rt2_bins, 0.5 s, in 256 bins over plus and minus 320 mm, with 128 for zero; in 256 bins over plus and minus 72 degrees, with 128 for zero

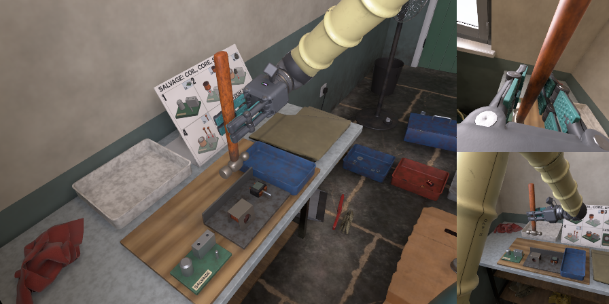R 631 99 337, -30 92 -24, 95 31 1, 30. Camera 100 297 718, 74 -26 -62, -39 -92 -8

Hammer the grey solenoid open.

0 127 128 56 126 128 138 188
